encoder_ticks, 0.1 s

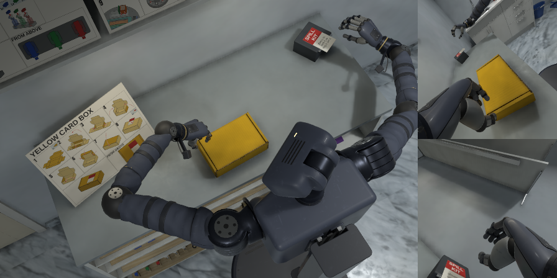R joints 26 54 -14 40 -16 64 70, 607 -546 1045, 78 41 -47, 42 22 88, 30, tips 15 24 124, 21 69 125, 4 69 125, -12 70 122, -28 72 110. L joints 84 49 -106 99 -68 42 131, 484 138 972, -2 0 -100, -9 100 0, 18, tips 15 -24 124, 15 -70 126, 6 -43 74, -10 -40 66, -22 -39 59. Torso joints 802. Base. Camera -202 301 2530, 40 -11 -91, -45 -89 -9
2347,2659,1885,2507,1864,2775,2841,30,15,24,124,21,69,125,4,69,125,-12,70,122,-28,72,110,3008,2606,838,3180,1279,2530,3536,18,15,-24,124,15,-70,126,6,-43,74,-10,-40,66,-22,-39,59,802,0,0,2048

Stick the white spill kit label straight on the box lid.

2343,2665,1886,2518,1867,2768,2846,30,15,24,124,21,69,125,4,69,125,-12,70,122,-28,72,110,3039,2615,844,3198,1287,2553,3555,18,16,-24,124,15,-70,125,6,-43,74,-10,-40,66,-21,-39,59,778,0,0,2048
